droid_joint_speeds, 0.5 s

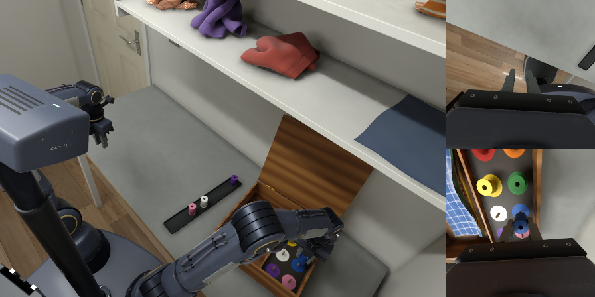R joints 21 25 -20 84 -8 60 -28, 415 -513 912, 0 0 -100, -13 -99 0, 29. L joints -10 -1 -15 104 -21 76 0, 361 317 1042, 0 0 -100, 0 -100 0, 23. Torso joints 473. Base. Camera -142 -393 1835, 65 28 -70, 48 -87 10

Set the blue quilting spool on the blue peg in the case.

[0.00, 0.01, 0.00, 0.01, 0.00, -0.02, 0.00, 0.78, 0.00, 0.00, 0.00, 0.00, 0.00, 0.00, 0.00, 0.79, 0.000, 0.000, 0.000, 0.000]
